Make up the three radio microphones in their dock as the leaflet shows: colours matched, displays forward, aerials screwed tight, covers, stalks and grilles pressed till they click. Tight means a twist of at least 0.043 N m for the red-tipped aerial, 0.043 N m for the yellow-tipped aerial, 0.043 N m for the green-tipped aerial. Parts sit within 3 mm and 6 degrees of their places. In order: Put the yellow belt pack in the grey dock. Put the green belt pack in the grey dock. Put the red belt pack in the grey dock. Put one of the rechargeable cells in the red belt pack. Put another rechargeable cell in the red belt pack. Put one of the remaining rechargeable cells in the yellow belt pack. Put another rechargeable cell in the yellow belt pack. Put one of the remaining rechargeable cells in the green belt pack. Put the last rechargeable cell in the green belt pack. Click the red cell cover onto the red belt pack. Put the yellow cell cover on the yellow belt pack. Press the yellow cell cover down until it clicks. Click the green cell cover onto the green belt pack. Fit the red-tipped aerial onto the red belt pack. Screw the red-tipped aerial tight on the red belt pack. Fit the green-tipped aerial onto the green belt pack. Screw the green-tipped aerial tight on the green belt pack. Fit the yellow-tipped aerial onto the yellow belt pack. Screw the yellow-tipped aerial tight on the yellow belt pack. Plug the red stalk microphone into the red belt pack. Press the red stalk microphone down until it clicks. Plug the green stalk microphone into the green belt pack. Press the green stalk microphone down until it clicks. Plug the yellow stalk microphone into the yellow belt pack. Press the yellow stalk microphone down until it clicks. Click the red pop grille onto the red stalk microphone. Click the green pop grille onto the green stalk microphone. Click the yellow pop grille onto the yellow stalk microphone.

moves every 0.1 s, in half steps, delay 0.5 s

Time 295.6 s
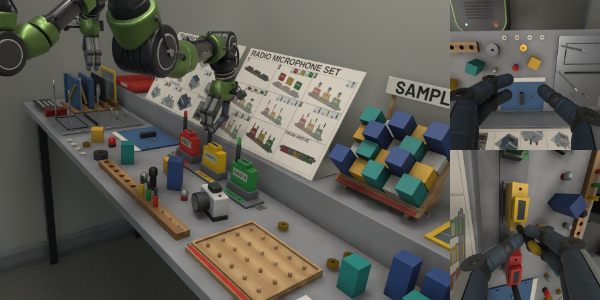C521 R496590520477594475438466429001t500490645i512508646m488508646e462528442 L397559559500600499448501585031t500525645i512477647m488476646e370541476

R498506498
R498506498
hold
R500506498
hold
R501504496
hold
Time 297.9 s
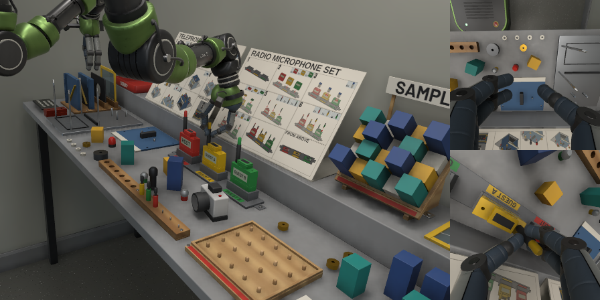C521 R496593518470594515414466537001t500490645i512508646m488509646e461530438 L397559559500600499448501585031t500525645i512477647m488476646e370541476

R490498499500644502500
R490500499500644500500
R492500501498646502500
R492500503500646502500
R493500505500646502500
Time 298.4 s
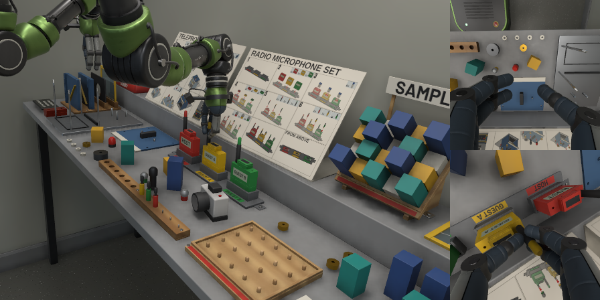C521 R494593518497594534488465593001t500490645i512508646m488509646e459532436 L397558559500600499448501585031t500525645i512477647m488476646e370541476

R495500505500646500500
R497500506500646502500
R497500506502646502500
R499500506502646500500
R501500506502644500500
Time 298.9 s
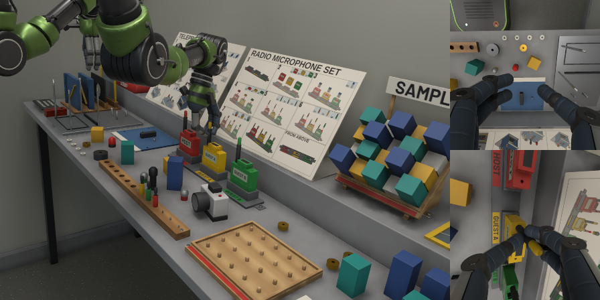C521 R493593519526594523568465565001t500490645i512508646m488509646e458531437 L397558559500600499448501585031t500525645i512477647m488476646e370541476

R503500505502634500500
R506498503502618500500
R506498503502594500500
R504500501502570500500
R500500498502544500500
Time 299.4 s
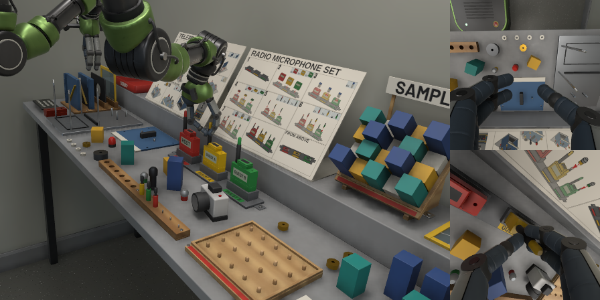C521 R493593520532594486587465465001t500491645i512508646m488509646e459529441 L397559559500600499448501585031t500525645i512477647m488476646e370541476

hold
hold
hold
hold
R498498498500496500500
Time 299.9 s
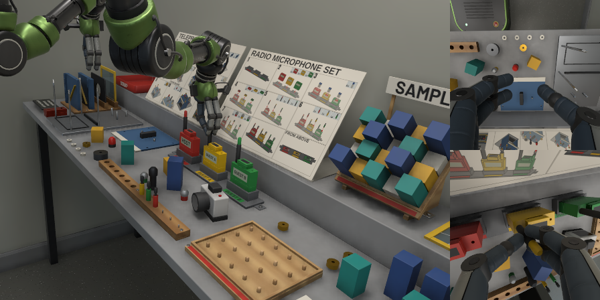C521 R494593521517594470550466421001t500491645i512508646m488509646e460528443 L397559559500600499448501585031t500525645i512477647m488476646e370541476

R498498498500490500500t500502498i500499499m500499499
R499498496500480500500t500495500i500505500m500505500
R497498495500466500500t500491500i500509500m500509500
R495498493500442500500t500491501i500509501m500509501
R495498493500420500500i500508501m500508501
R493498491500394500500i500503500m500503500
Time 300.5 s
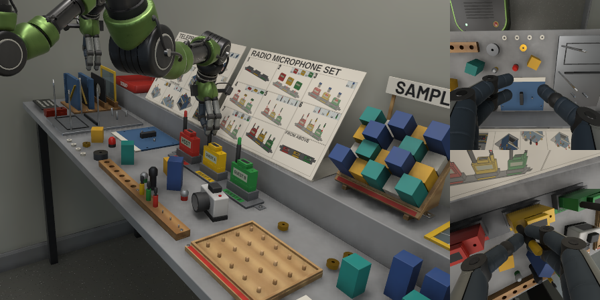C521 R494593521516594470546466418001t500491645i512508646m488509646e460528443 L397559559500600499448501585031t500525645i512477647m488476646e370541476

R493498491500374498500
R493498489500362498500m500499500
R496500487500356500500
R498498488498356500500
R500498488498356500500
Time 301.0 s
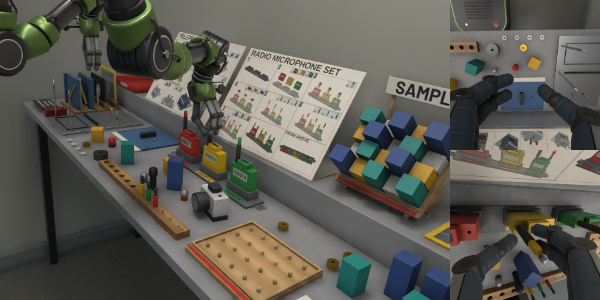C521 R493593520528594480577466446021t500481646i512519647m488519647e459529441 L397559559500600499448501585031t500525645i512477647m488476646e370541476

R502498488498356500500
R501498490500356500500
R503498492500354500500
R505498493500354500500
R507498493500354500500
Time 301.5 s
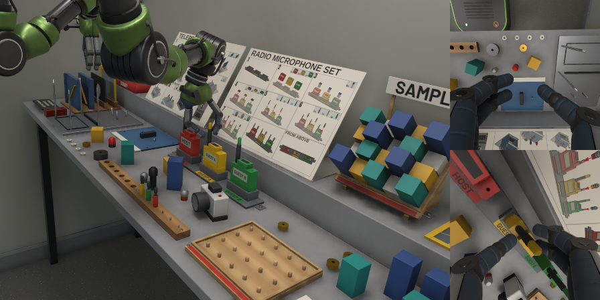C521 R493593519533593513586464536021t500481646i512518646m488518647e458531437 L397559559500600499448501585031t500525645i512477647m488476646e370541476

R507498495500354500500
R506498497500354500500
R506498499500354500500
R506498501500354500500
R506498503502354500500
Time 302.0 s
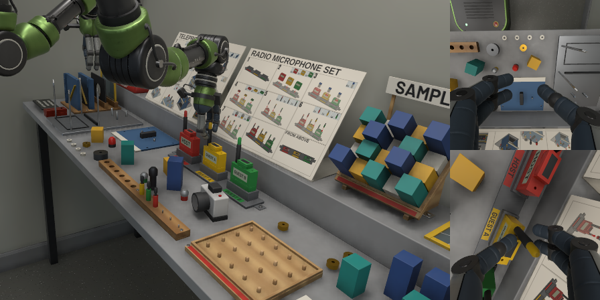C521 R494592518506593536513463592021t500481646i512518646m488518647e458532435 L397558559500600499448501585031t500525645i512477647m488476646e370541476

R503498505502354500500
R503496506502356500500
R501496508500356500500
R499498508500358500500
R497498508500366500500
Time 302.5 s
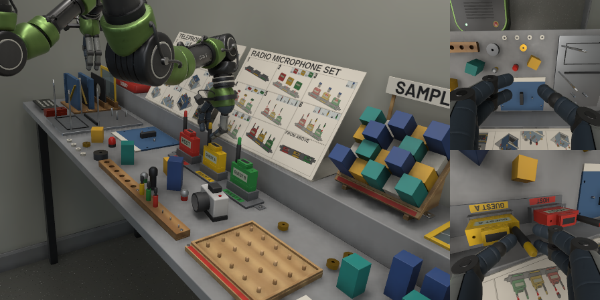C521 R495592519470593523428462558021t500481646i512518646m488518647e461530438 L397558559500600499448501585031t500525645i512477647m488476646e370541476

R495498505500380500500
R495496505500404500500
R495496503500428500500
R496496501500456502500
hold
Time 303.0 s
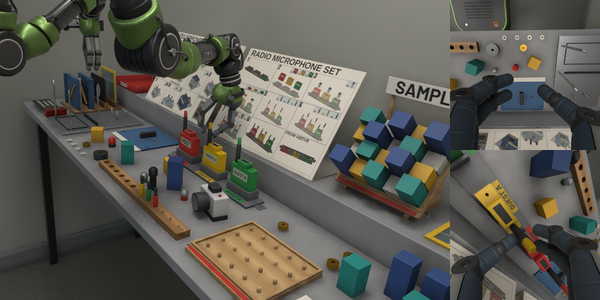C521 R494592520463592486413461469021t500481646i512518646m488518647e463527444 L397559559500600499448501585031t500525645i512477647m488476646e370541476

hold
hold
hold
R501500494t500505500i500496500m500496500
Rt500506500i500495500m500495500
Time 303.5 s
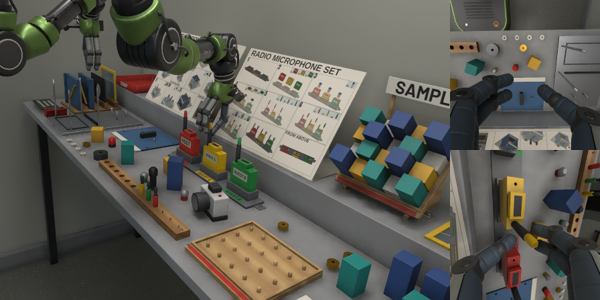C521 R494592521473592470438460432021t500481646i512518646m488518647e463525446 L397559559500600499448501585031t500525645i512477647m488476646e370541476

R501500494500502500500t500506500m500495500
Rt500506500i500495500m500495500
R499498496t500506500i500495500m500495500
R499498496502504500500t500500499i500499500m500495500
Ri500500499m500495500
R501498496500506500500i500500499m500495500
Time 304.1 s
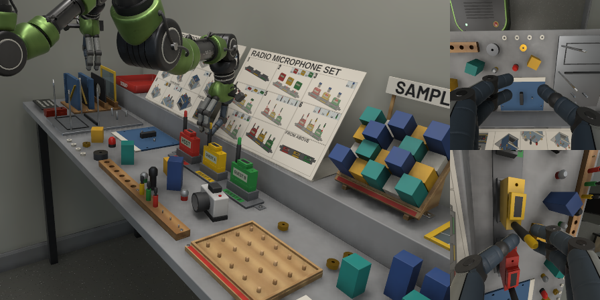C521 R494592521473592470439460431012t500486646i512514647m488514647e463525446 L397559559500600499448501585031t500525645i512477647m488476646e370541476

R500498498500512498500t500506499i500496499m500498499
R502498498500524498500t500510497i500493498m500497498
R502498498500544500500t500513495i500490496m500495496
R505498497500568500500i500489496
R507498495500598500500t500509496i500488496
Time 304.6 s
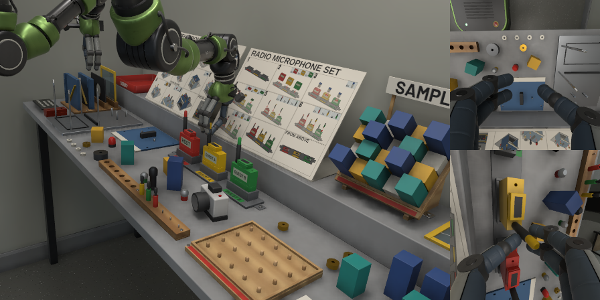C521 R494592520473592471438460433007t500486645i512514647m488507647e463526446 L397559559500600499448501585031t500525645i512477647m488476646e370541476

R509498491500622500500m500499500
R510498489500638500500
R508498489500646500500
R506498489500648500500
R504498488500648500500
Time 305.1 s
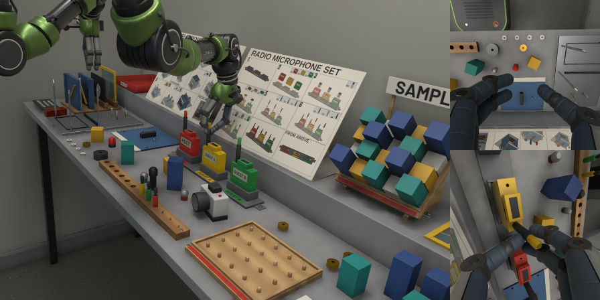C521 R494592521464592482418460459000t500491645i512514647m488502643e464526445 L397559559500600499448501585031t500525645i512477647m488476646e370541476

R502498488500648500500
R500498488500648500500
R498498488500648500500
R496498487500648502500
R493498489500648502500
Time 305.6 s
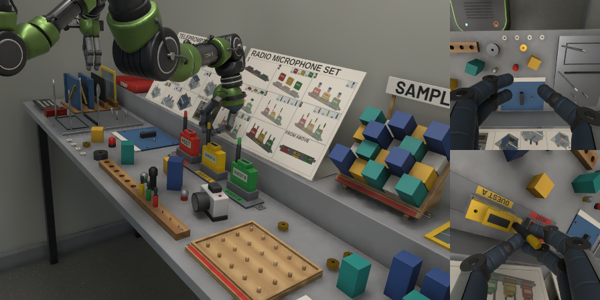C521 R496592520466591522422459548000t500491645i512513647m488502644e462530439 L397558559500600499448501585031t500525645i512477647m488476646e370541476

R491498489500648502500
R491498493500648502500
R489498492500648502500
R488498496500648502500
R488498496500648502500
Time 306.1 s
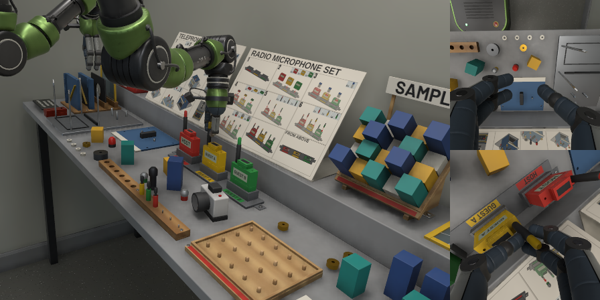C521 R496592518502591541504459591000t500491645i512513647m488502644e459533433 L397558559500600499448501585031t500525645i512477647m488476646e370541476

R488498500502648502500
R490498503502648502500
R492500503502648502500
R493500505502646502500
R493500505502636500500t500508497i500487495
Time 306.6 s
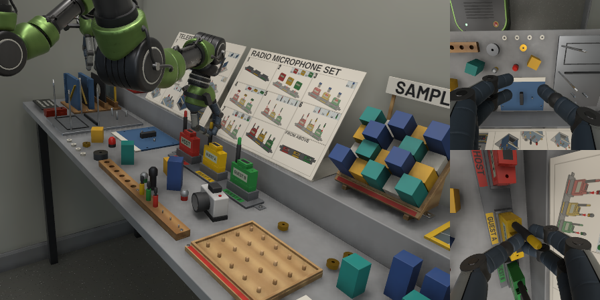C521 R495592518536591519581459542000t500491645i512513647m488502644e457533434 L397558559500600499448501585031t500525645i512477647m488476646e370541476

R495500503502622500500
R498500502502598500500
R500498500502574500500
R500498500502544500500
hold
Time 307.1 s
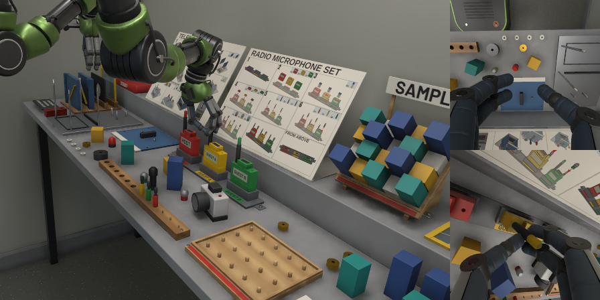C521 R493592518535591479577459451000t500491645i512513647m488502644e458530440 L397559559500600499448501585031t500525645i512477647m488476646e370541476

hold
R499500496500502500500
hold
hold
R501498496500496500500t500504499i500494498
